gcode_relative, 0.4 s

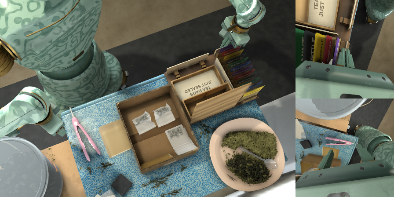R 393 -251 213, -6 0 -100, -100 -8 5, 72. L 577 410 63, -8 -25 -96, -91 42 -3, 2. Base. Camera 795 -219 1147, -25 23 -94, 72 69 -2

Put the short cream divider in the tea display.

T2 G91 G1 X-0.3 Y-0.7 Z3.1 A0.2 B0.4 C0.1 S0.0
